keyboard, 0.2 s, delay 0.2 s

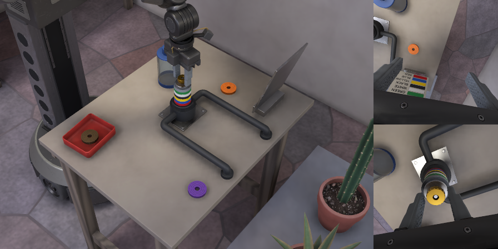R -12 960 1061, 0 100 0, 65 0 -76, 40. L 147 793 1299, 0 100 0, 62 0 79, 110. Base. Camera 1119, 0 74 67, 100 0 0

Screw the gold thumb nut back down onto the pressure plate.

R> r1 q24
